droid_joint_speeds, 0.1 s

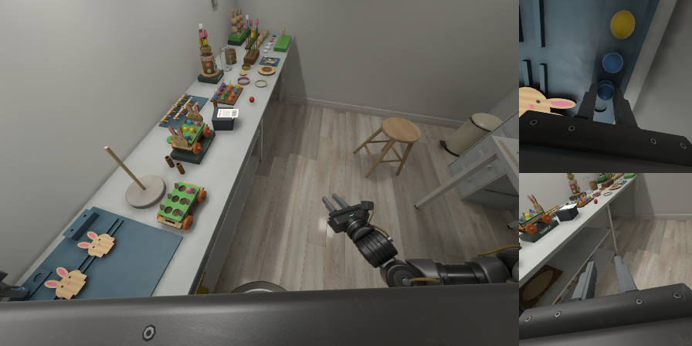R joints 24 55 -97 123 62 -29 -149, 442 -261 149, 91 25 -34, 27 -96 0, 30. L joints 61 87 -122 70 -30 16 64, 205 756 42, 0 0 -100, 33 94 0, 26. Torso joints 813. Base. Camera 123 -2 750, 59 -2 -81, -3 -100 0

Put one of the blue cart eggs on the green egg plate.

[0.00, 0.01, 0.00, 0.00, 0.00, 0.01, 0.01, 0.73, 0.30, 0.25, 0.20, 0.32, -0.48, -0.23, -0.28, 0.87, 0.001, 0.000, 0.000, 0.00]
